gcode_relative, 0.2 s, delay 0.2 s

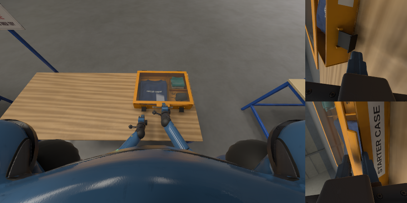R 523 -97 114, 86 -1 -51, -51 1 -86, 24. L 441 90 63, 82 0 -58, -58 1 -82, 0. Base. Head 0 60. Camera 97 0 926, 50 0 -87, 0 -100 0

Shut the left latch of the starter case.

T1 G91 G1 X0.5 Y-0.1 Z-2.4 A-0.4 B-0.4 C0.5 S23.4
T2 G91 G1 X2.2 Y-0.1 Z-0.6 A0.0 B-1.5 C0.0 S18.0
